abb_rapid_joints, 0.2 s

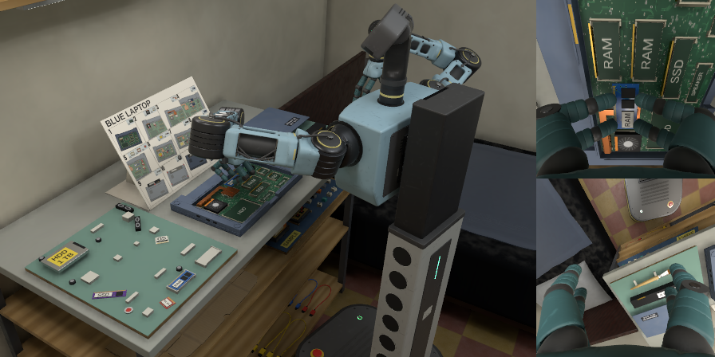R joints 113 85 -81 136 115 -110 -24, 301 -292 1043, 0 0 -100, 20 98 0, 112, tips 19 -66 131, 19 66 131, -19 66 131, -19 -66 131. L joints 108 50 -119 110 96 -73 71, 447 209 862, -1 1 -100, -97 -26 1, 19, tips 19 17 108, 19 -18 108, -19 -18 108, -19 17 108. Torso joints 637. Base. Camera -622 1084 1740, 61 -59 -53, -69 -72 0
T_ROB_R: MoveAbsJ [113.0,85.2,-81.4,135.7,114.8,-110.0,-23.6], vmax, fine, tool0;
T_ROB_R: g_MoveTo 111.7;
T_ROB_R: Set_thumb [18.6,-65.9,131.1];
T_ROB_R: Set_index [18.6,65.7,131.2];
T_ROB_R: Set_middle [-18.6,65.7,131.2];
T_ROB_R: Set_ring [-18.6,-65.7,131.2];
T_ROB_L: MoveAbsJ [108.0,50.4,-118.9,109.7,96.1,-73.1,70.5], vmax, fine, tool0;
T_ROB_L: g_MoveTo 18.5;
T_ROB_L: Set_thumb [18.6,17.2,108.4];
T_ROB_L: Set_index [18.6,-17.6,108.3];
T_ROB_L: Set_middle [-18.6,-17.5,108.3];
T_ROB_L: Set_ring [-18.6,17.2,108.3];
Set_torso [636.6];
Set_base [0.0,0.0,0.0];

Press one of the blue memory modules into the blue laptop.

T_ROB_R: MoveAbsJ [113.0,85.3,-81.4,135.7,114.9,-110.0,-23.6], vmax, fine, tool0;
T_ROB_L: MoveAbsJ [104.3,39.9,-116.0,100.1,98.1,-71.6,71.4], vmax, fine, tool0;
T_ROB_L: g_MoveTo 3.7;
T_ROB_L: Set_thumb [18.6,12.4,106.0];
T_ROB_L: Set_index [18.6,-10.4,104.1];
T_ROB_L: Set_middle [-18.6,-10.5,104.2];
T_ROB_L: Set_ring [-18.6,10.4,104.1];
